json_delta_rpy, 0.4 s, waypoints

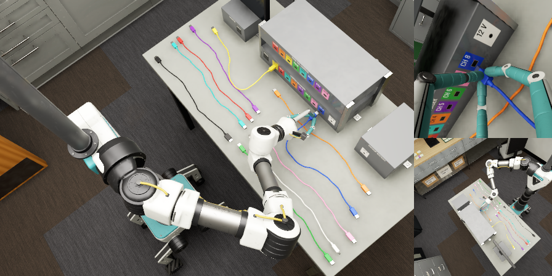R 665 -237 52, 83 0 -56, -56 0 -83, 6, tips 0 -5 196, 11 3 199, -11 4 198. Base. Camera 144 -611 1428, 11 38 -92, 79 -60 -15

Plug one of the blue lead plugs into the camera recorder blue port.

{"arm": {"position": {"x": 6.8, "y": -1.3, "z": 0.5}, "rotation": {"roll": 2.1, "pitch": 0.9, "yaw": -1.9}, "grip": 0.10, "thumb": {"thumb_x": 0.0, "thumb_y": 9.7, "thumb_z": -3.5}, "index": {"index_x": -30.0, "index_y": -9.0, "index_z": -14.0}, "middle": {"middle_x": 30.0, "middle_y": -10.0, "middle_z": -13.0}}}
